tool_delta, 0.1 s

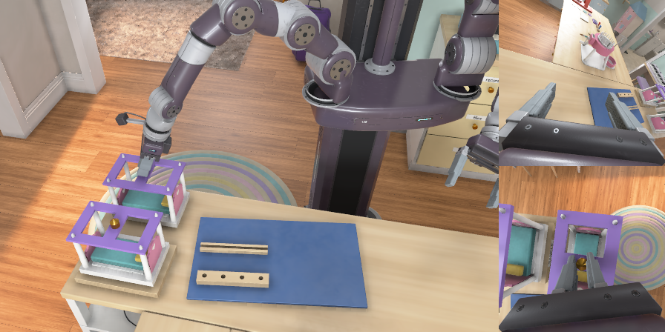R -285 844 882, -38 92 -5, -11 1 99, 21. L 496 739 695, -46 53 -71, -88 -32 33, 94. Base. Camera 1007, 0 69 73, 100 0 0

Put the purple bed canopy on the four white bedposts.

R499500501500500500525 L500500500 B500500500
